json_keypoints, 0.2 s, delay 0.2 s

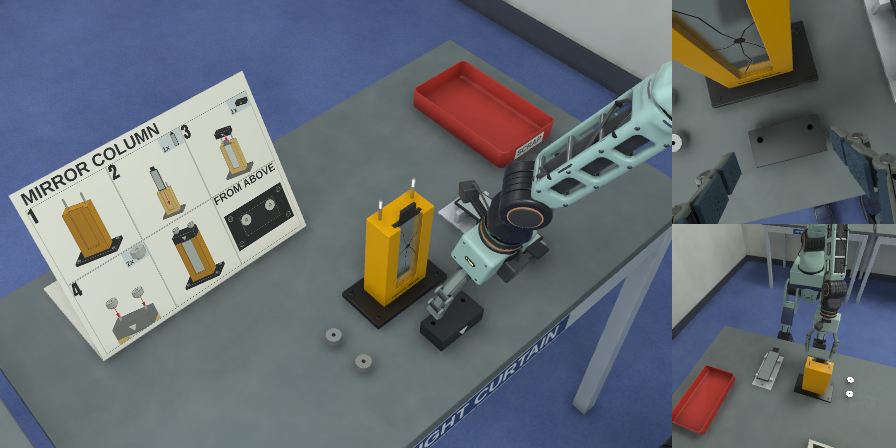R 507 140 107, 26 -2 -97, -4 -100 1, 93. Base. Camera 85 799 1128, 48 -45 -75, -69 -73 0
{"arm": {"points": [475.9, 141.7, 222.4, 509.5, 196.2, 106.3, 504.8, 83.4, 106.9]}, "base": [0.0, 0.0, 0.000]}

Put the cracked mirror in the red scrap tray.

{"arm": {"points": [443.4, 146.5, 244.5, 504.0, 196.1, 139.6, 499.7, 91.2, 140.0]}}
